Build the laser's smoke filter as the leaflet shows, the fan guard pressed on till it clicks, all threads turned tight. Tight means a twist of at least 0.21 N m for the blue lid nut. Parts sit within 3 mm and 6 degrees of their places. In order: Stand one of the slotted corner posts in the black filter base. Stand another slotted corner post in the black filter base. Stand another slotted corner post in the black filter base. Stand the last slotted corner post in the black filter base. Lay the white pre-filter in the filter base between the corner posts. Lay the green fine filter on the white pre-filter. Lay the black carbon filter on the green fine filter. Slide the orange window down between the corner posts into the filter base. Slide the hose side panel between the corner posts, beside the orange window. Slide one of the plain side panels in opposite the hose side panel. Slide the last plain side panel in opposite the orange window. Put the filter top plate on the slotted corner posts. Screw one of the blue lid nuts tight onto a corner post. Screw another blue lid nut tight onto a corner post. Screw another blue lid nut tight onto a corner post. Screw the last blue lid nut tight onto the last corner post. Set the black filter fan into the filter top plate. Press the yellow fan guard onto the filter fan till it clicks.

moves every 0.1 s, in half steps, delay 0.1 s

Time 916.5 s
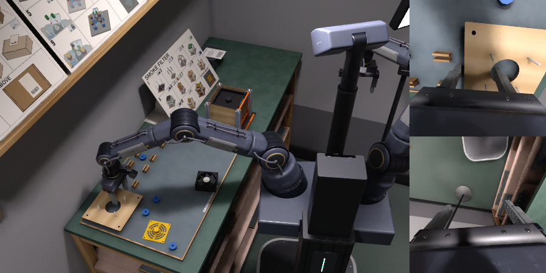C544 R630772579500600500401500515110e667703511 L399833511500600500460500408068e470742509

hold
hold
L502496499498500501460
L502496499500500500460
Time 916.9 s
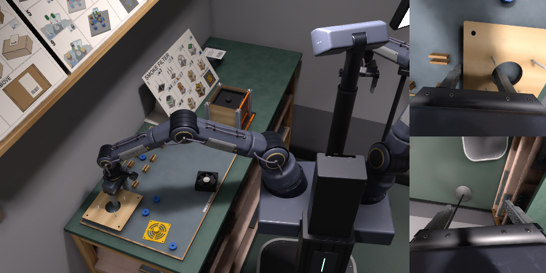C544 R630772579500600500401500515110e667703511 L399834510500600500460500408068e470742509

L502498499500500500460
hold
hold
L502498499501500502460
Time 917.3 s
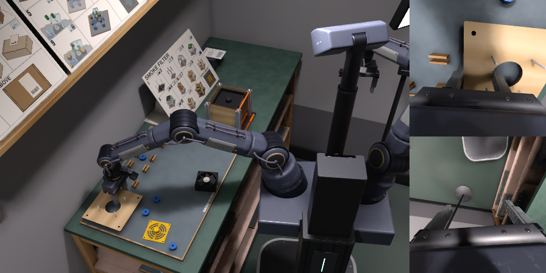C544 R630772579500600500401500515110e667703511 L399834510500600499460500408054e470742509

L502498499501500502490
L502498499500500500490
L502498499500500500490
hold
